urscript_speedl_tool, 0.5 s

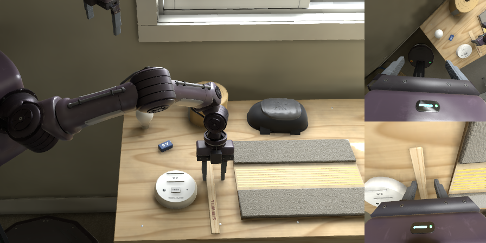R 109 1157 909, 1 97 -25, 100 0 4, 46. L -224 762 1163, 0 100 0, 73 0 -68, 110. Camera 1176, 1 71 70, 100 -1 0

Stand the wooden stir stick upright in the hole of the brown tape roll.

speedl(in_tool([-0.071, -0.011, -0.014, 0.00, 0.00, 0.00]), a=5) # right
rq_move(148) # right
speedl(in_tool([0.000, 0.001, 0.000, 0.00, 0.00, 0.00]), a=5) # left
rq_move(0) # left
